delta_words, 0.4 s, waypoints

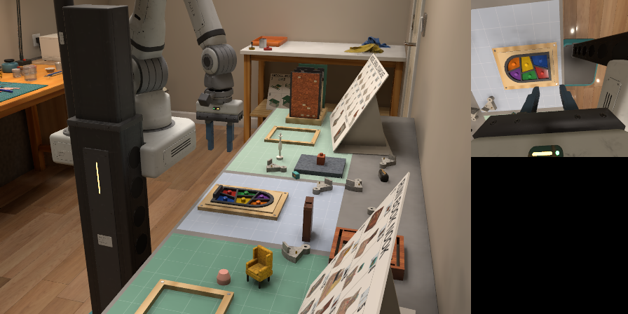R -41 437 1225, 0 100 0, -96 0 28, 40. Base. Camera 580, 0 36 93, 100 0 0

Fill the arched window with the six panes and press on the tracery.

done
